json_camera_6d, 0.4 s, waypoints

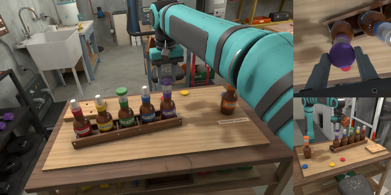R 75 -67 682, 8 82 56, -99 14 -6, 41. Camera 553, -8 -82 -56
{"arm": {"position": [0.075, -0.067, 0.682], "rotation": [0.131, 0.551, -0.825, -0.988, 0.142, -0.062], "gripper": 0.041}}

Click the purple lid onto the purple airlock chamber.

{"arm": {"position": [0.075, -0.065, 0.682], "rotation": [0.010, 0.562, -0.827, -0.996, 0.075, 0.039], "gripper": 0.031}}
